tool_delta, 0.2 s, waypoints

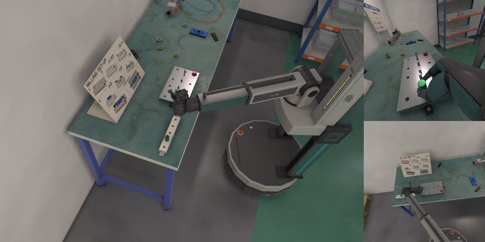R 51 1337 1083, -49 68 55, 75 1 66, 2, tips 15 31 122, 16 63 122, 7 32 69, -8 29 64, -17 31 57. Base. Camera 1415, 6 83 55, 100 -7 0

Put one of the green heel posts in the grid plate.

R497499502500498501499t502518493i502482495m500500501r500500499l501500502 B500500500
